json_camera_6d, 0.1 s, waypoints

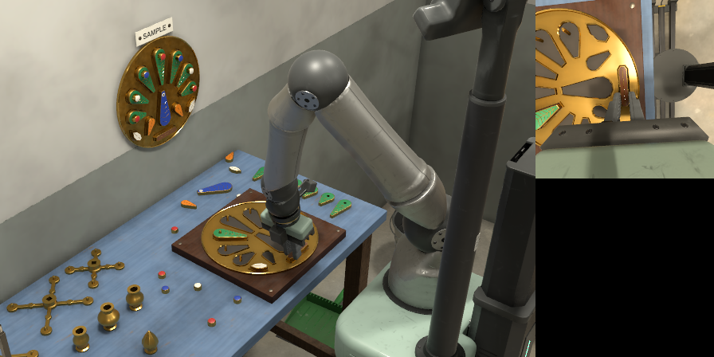R 57 167 1700, 14 70 70, 80 34 -50, 14. Camera 1124, 0 -83 -55
{"arm": {"position": [0.057, 0.167, 1.700], "rotation": [0.582, -0.634, 0.508, 0.800, 0.336, -0.497], "gripper": 0.014}}

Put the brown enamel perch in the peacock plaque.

{"arm": {"position": [0.056, 0.168, 1.701], "rotation": [0.583, -0.639, 0.502, 0.797, 0.329, -0.506], "gripper": 0.024}}
